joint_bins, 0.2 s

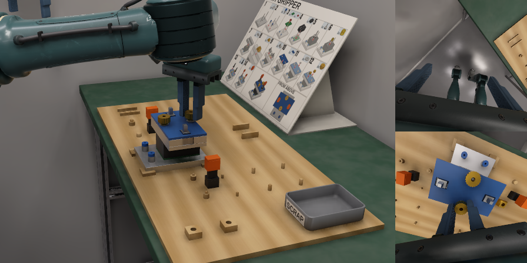R joints 105 58 -108 96 -82 84 -141, 477 -320 109, 0 0 -100, 4 100 0, 23. L joints 116 35 -98 87 -69 98 -128, 489 170 254, 0 0 -100, 0 -100 0, 110. Torso joints 327. Base. Camera -305 -877 484, 75 52 -40, 57 -82 1

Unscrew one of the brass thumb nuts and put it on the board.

124 129 133 128 126 130 64 89 128 128 128 128 128 128 128 255 128 128 128 128
